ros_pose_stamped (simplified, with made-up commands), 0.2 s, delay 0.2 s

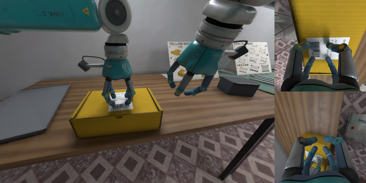R 386 -184 921, 39 2 -92, -65 71 -26, 26, tips 0 -19 123, 20 0 123, 0 20 123, -20 0 123. L 440 -10 874, 1 2 -100, 73 68 2, 47, tips 0 30 124, 30 0 124, 0 -30 123, -31 0 123. Base. Head -11 27. Camera 167 -17 1035, 88 -16 -45, -18 -98 0
right_pose: {position: {x: 0.3864, y: -0.1837, z: 0.9207}, orientation: {x: -0.372, y: 0.906, z: -0.067, w: 0.188}}
right_gripper: {position: 0.0257}
right_thumb: {thumb_x: 0.0000, thumb_y: -0.0193, thumb_z: 0.1234}
right_index: {index_x: 0.0200, index_y: 0.0000, index_z: 0.1233}
right_middle: {middle_x: 0.0000, middle_y: 0.0197, middle_z: 0.1229}
right_ring: {ring_x: -0.0198, ring_y: 0.0000, ring_z: 0.1230}
left_pose: {position: {x: 0.4395, y: -0.0102, z: 0.8743}, orientation: {x: -0.400, y: -0.916, z: -0.009, w: 0.001}}
left_gripper: {position: 0.0468}
left_thumb: {thumb_x: 0.0000, thumb_y: 0.0298, thumb_z: 0.1238}
left_index: {index_x: 0.0299, index_y: 0.0000, index_z: 0.1235}
left_middle: {middle_x: 0.0000, middle_y: -0.0303, middle_z: 0.1234}
left_ring: {ring_x: -0.0308, ring_y: 0.0000, ring_z: 0.1235}
base: {forward: 0.0000, left: 0.0000, turn_left: 0.000}
head: {pan: -0.185, tilt: 0.469}

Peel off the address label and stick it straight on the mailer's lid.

right_pose: {position: {x: 0.3840, y: -0.2350, z: 0.9257}, orientation: {x: -0.371, y: 0.919, z: -0.053, w: 0.122}}
right_gripper: {position: 0.0255}
right_thumb: {thumb_x: 0.0000, thumb_y: -0.0187, thumb_z: 0.1228}
right_index: {index_x: 0.0201, index_y: 0.0000, index_z: 0.1234}
right_middle: {middle_x: 0.0000, middle_y: 0.0196, middle_z: 0.1230}
right_ring: {ring_x: -0.0199, ring_y: 0.0000, ring_z: 0.1229}
left_pose: {position: {x: 0.4511, y: -0.0110, z: 0.8599}, orientation: {x: -0.400, y: -0.916, z: -0.009, w: 0.002}}
left_gripper: {position: 0.0467}
left_thumb: {thumb_x: 0.0000, thumb_y: 0.0299, thumb_z: 0.1230}
left_index: {index_x: 0.0295, index_y: 0.0000, index_z: 0.1231}
left_middle: {middle_x: 0.0000, middle_y: -0.0299, middle_z: 0.1234}
left_ring: {ring_x: -0.0302, ring_y: 0.0000, ring_z: 0.1233}
